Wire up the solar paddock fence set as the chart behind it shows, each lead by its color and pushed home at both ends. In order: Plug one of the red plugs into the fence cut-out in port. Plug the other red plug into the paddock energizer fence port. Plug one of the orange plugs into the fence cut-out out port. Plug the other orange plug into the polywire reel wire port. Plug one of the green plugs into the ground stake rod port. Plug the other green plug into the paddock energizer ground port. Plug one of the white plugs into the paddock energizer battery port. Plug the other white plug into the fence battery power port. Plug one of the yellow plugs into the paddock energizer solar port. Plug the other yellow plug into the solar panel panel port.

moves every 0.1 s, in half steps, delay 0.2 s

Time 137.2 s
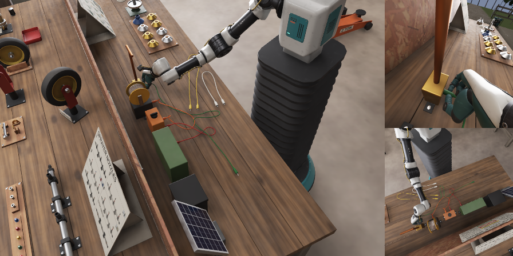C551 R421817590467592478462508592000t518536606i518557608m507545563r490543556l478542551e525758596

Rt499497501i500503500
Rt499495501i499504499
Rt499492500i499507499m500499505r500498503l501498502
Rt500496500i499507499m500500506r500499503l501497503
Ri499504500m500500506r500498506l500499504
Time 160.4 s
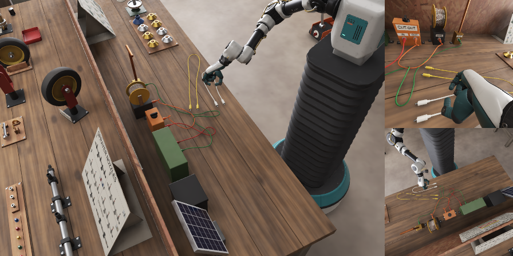C551 R513808575500593463404511526011t517529607i517565608m507544574r490540566l479540559e597744638

hold
hold
hold
hold
R500498496
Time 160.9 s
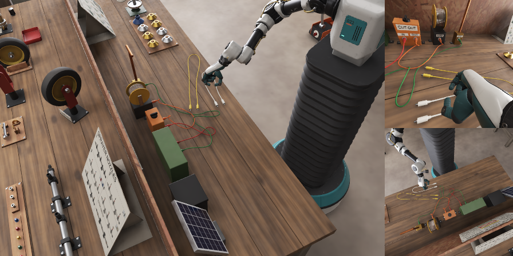C551 R513808575500593463404510526011t517529607i517565608m507544574r490540566l479540559e597743639

hold
hold
R508502497499490502500
R516508494498476506500
R525516491499460508500
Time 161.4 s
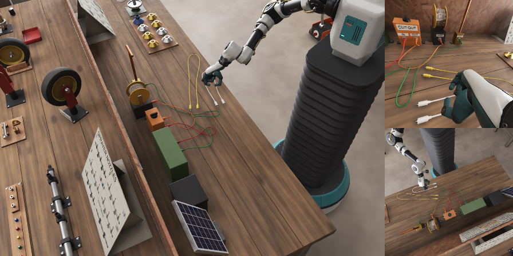C551 R513808575500593463404510525011t517529607i517565608m507544574r490540566l479540559e597743639

R531520487498450510500
R534524486495446511500
R534526486494448510500
R526522489494460508500
R519518491496472505500
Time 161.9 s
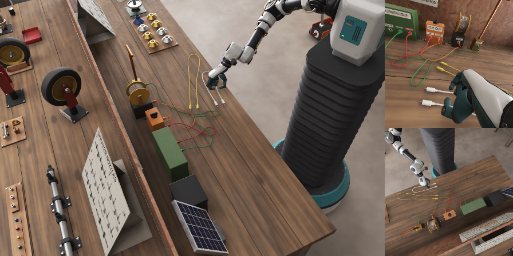C551 R521814572508592462401502485011t517529607i517565608m507544574r490540566l479540559e600741643

R509510493497486501500
hold
hold
hold
hold
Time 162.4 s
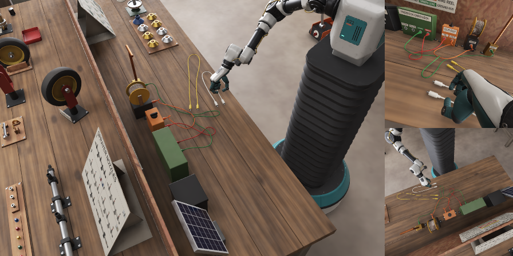C551 R523817571511591461404500473011t517529607i517565608m507544574r490540566l479540559e600742642

R513518479500498500500
R523538460500496500500
R524546452
R514534460
R507524477
R504516486
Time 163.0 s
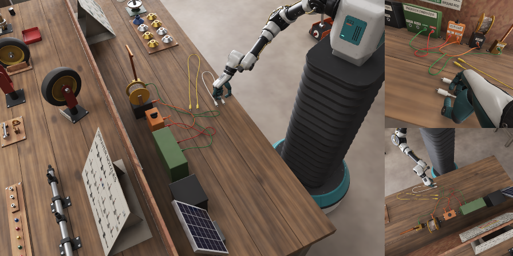C551 R527825564512591461404500471011t517529607i517565608m507544574r490540566l479540559e607754634

R502508494
hold
hold
Rt500505500i500495500
hold
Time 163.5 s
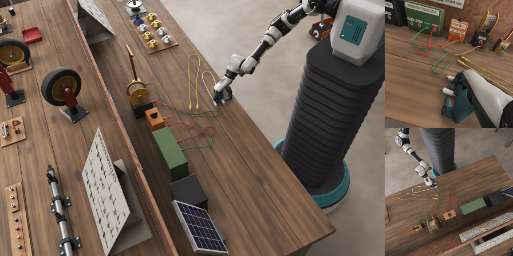C551 R527827563512591461404500471010t517529606i518565608m507544574r490540566l479540559e608757631

hold
Ri501495500
Ri501495500
Rt500501500i500498500
Rt500500499i500499499m500500499r500500499
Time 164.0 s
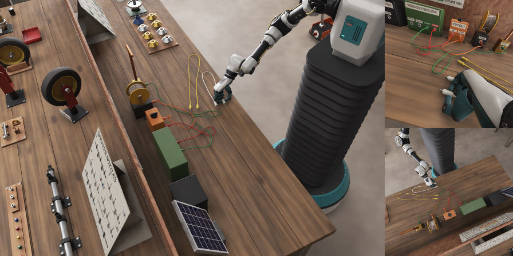C551 R527827562512591461404500471003t518534606i519559608m507544574r490540566l479540559e608757631

Rt500503498i500496497m500500497r500500497l500500498
Rt501506497i501493496
Ri501494497m500500497r500500497l501500497
Rt500507497i501493497m500500497r500500497
Rm500500497r500500497l501500498
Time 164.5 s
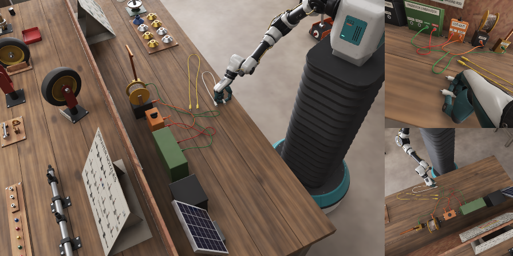C551 R527827562512591461404500471001t518535605i519557606m507544571r490540563l479540557e608757631

Rt500507497m500500497r500500497l500500498
Rm500500497r500500497l500500498
R501486498
R501462498t501507497m500500497r500501497l500501498
R498450499500506500500t501506498i501494498m500500497l500501498
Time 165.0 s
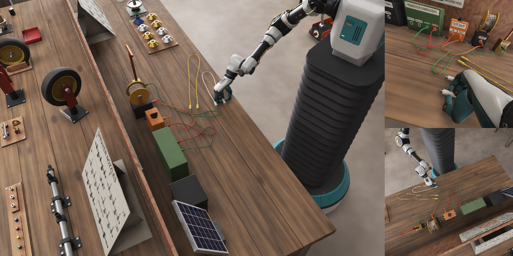C551 R527827563512591461404500471001t518535605i519557607m507544567r490540559l479540554e608756632

R496456500502516501500t501503499i501496499l500501498
R491472501503530499500m500501498r499501499
R487480499501540498500t500503499i500497499m500501500r499502500l500501499
R485484500501548498500i500496498
R483484499501552498500r500502500
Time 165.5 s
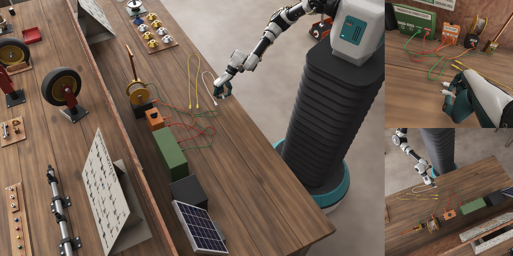C551 R525818563506592460401501488002t518534606i519558608m507545563r490541557l478541552e608754634

R482486501503556499500t501504498i501495497r500501499
R482486501503556497500t501505497m500500499
R482488501502556496500t501506497i501494497
R481488499502556496500t501507497i501493497
R481490499502556496500t501508497i502492496
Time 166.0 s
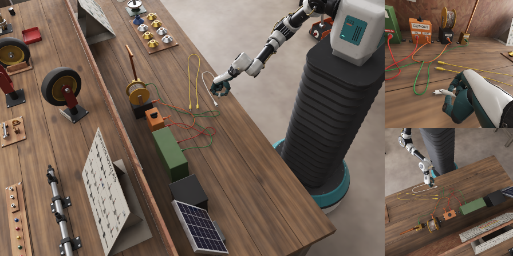C551 R520815564489592462406503534002t518535605i518557607m507545563r490543556l478542551e612763624

R481490499502556496500
R480492500502556496500t501509496
R482492501501554498500i501492496
R480490500501556498500
R480490500502556496500t501507497i500493497
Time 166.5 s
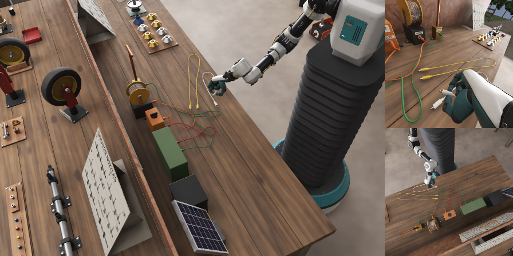C551 R515814565476593471432505573001t518535606i520557608m507545563r490543556l478542551e610771607

R481490499500556496500t501506497i500494497
R481490499499556497500t501505498
R480490500499554497500i501495498r500501499
R480490500499554497500t501504498i501496498
R482492501499550497500m500500501r500500501
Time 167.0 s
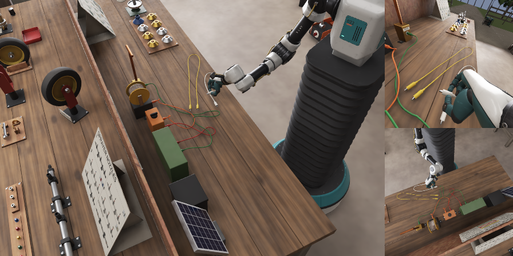C551 R509812566467593484474507596001t518535606i518557608m507545563r490543556l478542551e601771589

R487492501499542497500r500499501
R492494499501528498500
R498494499500514500500
hold
hold
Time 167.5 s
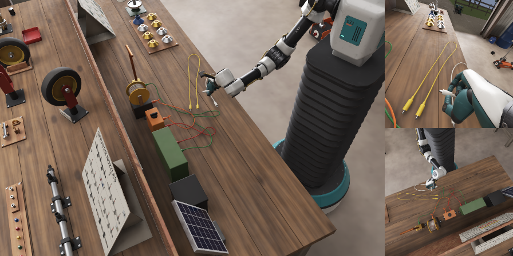C551 R506811566465594494504508600002t518534606i519557608m507545564r490542557l478542551e593768580

hold
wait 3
R504498502
hold
hold
hold
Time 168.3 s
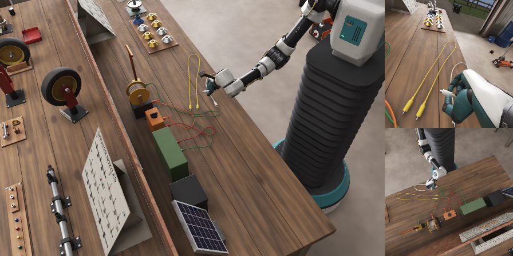C551 R506811567465594494504508600002t518534606i519557608m507545564r490542557l478542551e594768580

hold
B505502505
B513505514
B522509524
B530513533
B537516541
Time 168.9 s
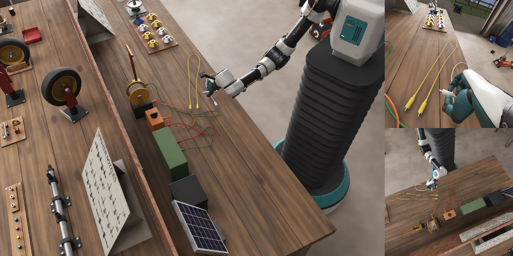C551 R505811561465593492501509600002t518534606i519557608m507545564r490542557l478542551e591768573

B542518547
B545520550
R502496501 B547521552
B546520552
B544519549
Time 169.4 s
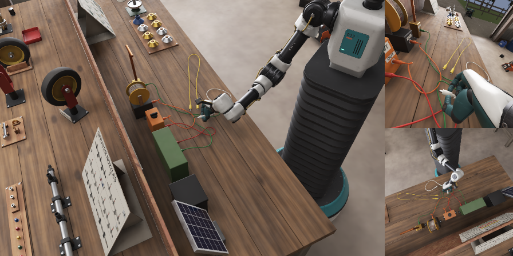C551 R497811513467594487486508599002t518534606i519557608m507545564r490542557l478542551e580768538

B539517543
B533514536
B525510528
B516507518
hold
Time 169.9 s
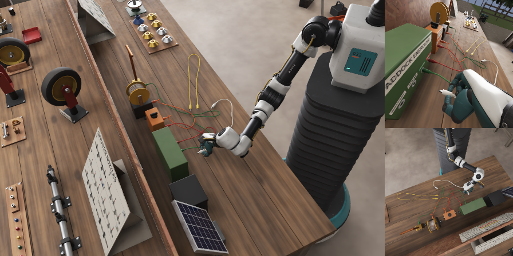C551 R497811466469594483471508595002t518534606i519557608m507545564r490542557l478542551e575768507

hold
hold
hold
hold
hold
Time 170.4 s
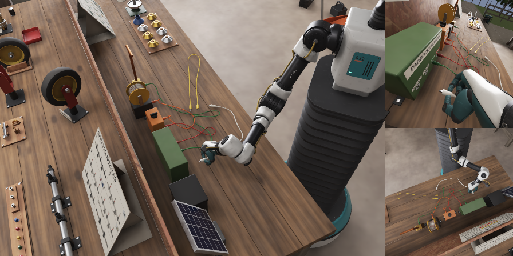C551 R498811462470593481469509595002t518534606i519557608m507545564r490542557l478542551e575768504

hold
hold
hold
R488520502
R477540499
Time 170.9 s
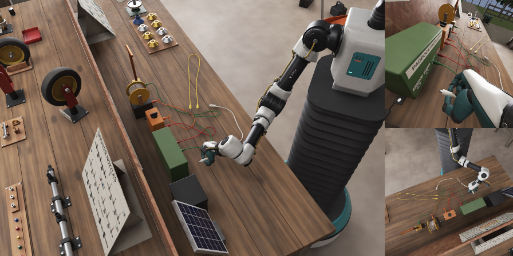C551 R498811460470594482469508595002t518534606i519557608m507545564r490542557l478542551e575768504

R479534498
R492512499i501495497
Rt501506498i501494497
Rt501504499i501496498
Ri500496498
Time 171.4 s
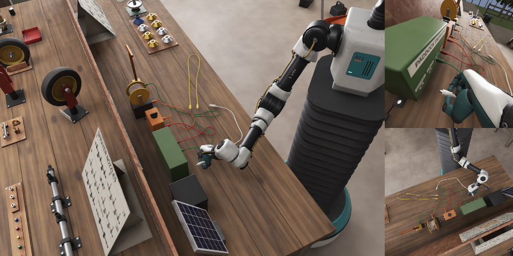C551 R494817460470594482469508595002t518534606i519557608m507545564r490542557l478542551e574767502

hold
Rl500500501
hold
hold
R492496494499498502500
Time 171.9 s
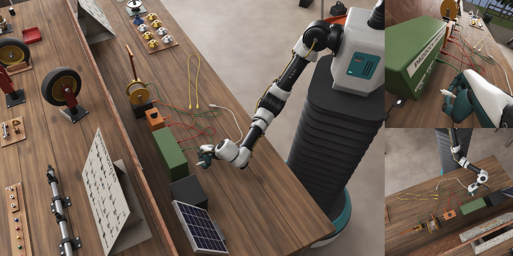C551 R494817460470594482469508595002t518534607i518557608m507545564r490542557l478542552e574767502

R481498488498494506500
R473496482498492506500
R474498485498492506500
R472494484
R475496487
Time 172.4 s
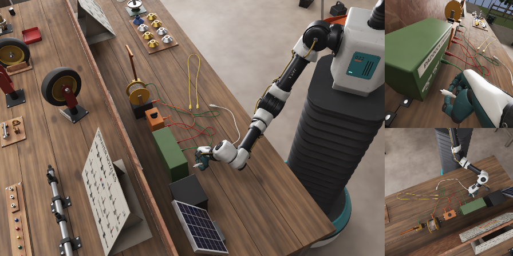C551 R489817457468592479464509593002t518534607i518557608m507545564r490542557l478542552e572765499

R479494489
R483496493
R487496495
R491496496
R496496498
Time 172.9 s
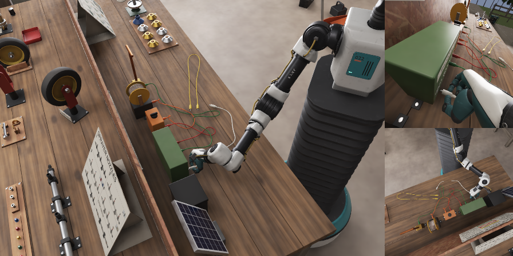C551 R484817455467592479463509593002t518534607i518557608m507545564r490542557l478542552e569762494

Rt501505497
Rt501506497i501495498l501500499
Rt501507497i501494497m500500499r500501499
Rt501507497
Rt501508496i502492496
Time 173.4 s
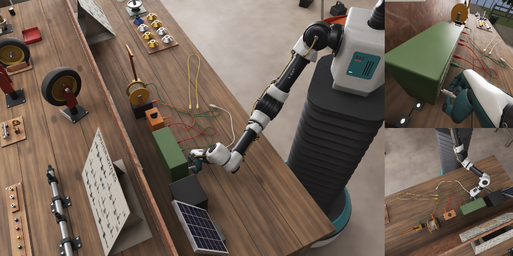C551 R483817455467592479463509593002t518534606i518557608m507545564r490543557l478542551e569762494

Rt501509496
R500496500t502514493i503487493m500500501
Rt502520488i503482487
R498496499t503520488
Ri504481488m500500499
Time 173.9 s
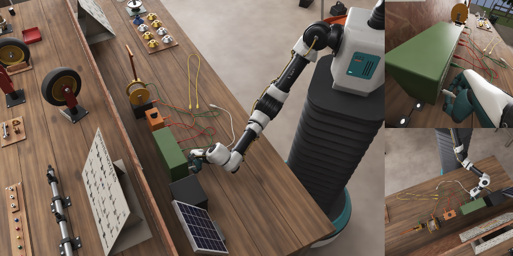C551 R483817455467592479463509593000t518535606i518557608m507545564r490543556l478542551e569762494

R497494497i504481487
R494492493
R491492490
R490492487
R488492486
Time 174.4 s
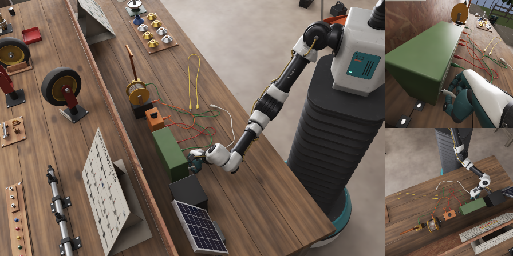C551 R482817454468592479464508593000t517536606i519557608m507545563r490543556l478542551e568761493

R485492485
R483492484
hold
R490492487
hold
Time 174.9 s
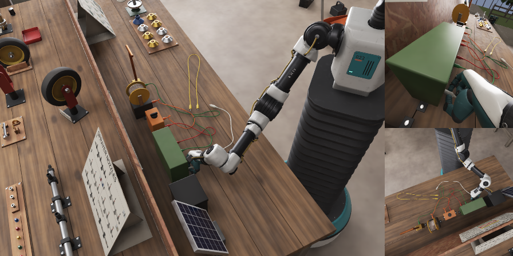C551 R481817454468592479464508593000t516536605i518557608m507545563r490543556l478542551e567759490

R490492487499498502500
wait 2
R496494490
R500494494
R503496497
R506496500t502515492i503484491
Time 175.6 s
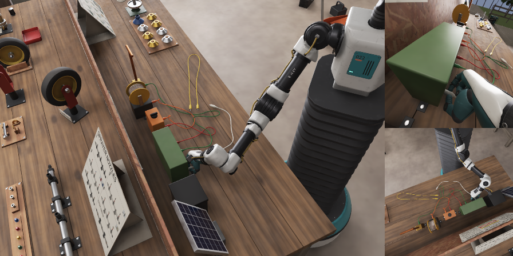C551 R481817454467592479464508593000t516536605i518557608m507545563r490543556l478542551e567760491

R506496500t500505497i501494497
Rt499499500i500501500
Rt499497501i499503500
Rt499495501i499505499
Rt500492500i499507499m500499505r500498503l500499501
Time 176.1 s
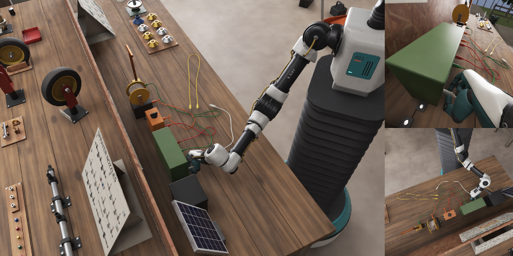C551 R481817454467592478463508593002t517535606i518559608m507545563r490543556l478542551e568761492

Rt501496499i499507499m500498507r500499503l501498505
Rt501498500i500503500m500498508r500498507l500499504
Rm499500506l500499503
Ri500498500m499501504r500500504l500500502
Ri500499500m500501503r500500502
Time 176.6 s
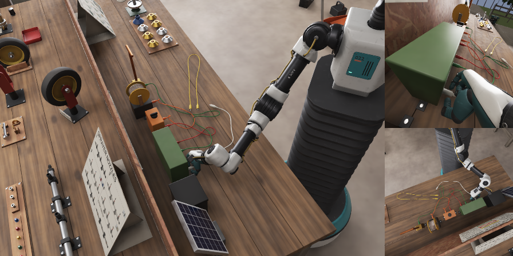C551 R482817454467592479463508593011t517529606i517566607m507543570r490541562l479540555e568761492

Rr500500502l500500502
Rm500500501
Rl500500502
R504490502r500499501
R507480503
R513468505l501499501
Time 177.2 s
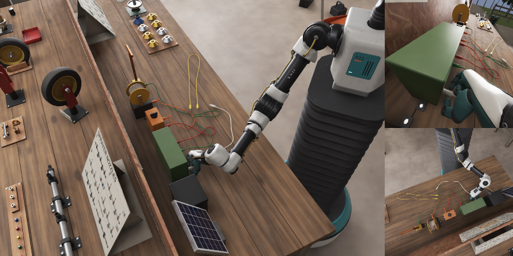C551 R482817454467592479463508593011t517529607i518565607m506543574r490541566l478540559e568761492

R521456511
R523460512
R517476507
R508492501
R503496499
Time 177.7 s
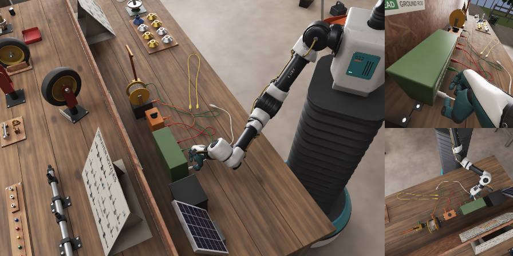C551 R485810456467592478463508593011t517529607i518565607m506543574r490540566l479539559e569763498

hold
B500500499
B500503492
B499507480
B498512465
